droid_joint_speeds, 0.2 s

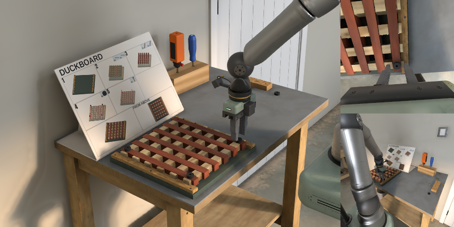R joints -70 7 -35 129 6 45 30, 328 213 63, 0 0 -100, 0 -100 0, 35. Torso joints 412. Base. Camera -463 1446 897, 58 -67 -46, -77 -64 -4

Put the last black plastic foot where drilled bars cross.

[0.23, -0.26, -0.14, 0.09, -0.21, 0.12, -0.23, 0.68, 0.000, 0.000, 0.000, 0.00]
